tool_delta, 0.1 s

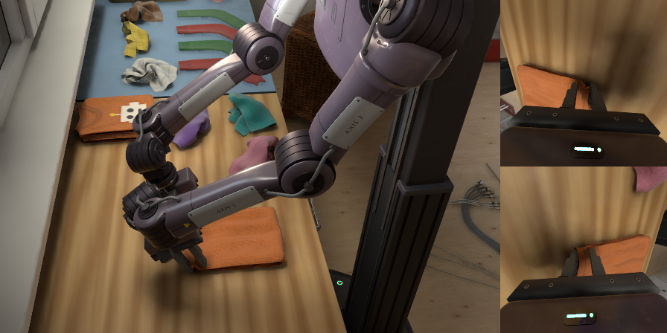R -111 933 917, 42 90 6, 89 -43 13, 23. L -93 933 773, 43 90 6, -89 43 -12, 23. Base. Camera 1717, 2 65 76, 100 -3 0

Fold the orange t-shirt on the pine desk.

R500498500501499500492 L500503500500500500492 B500500500
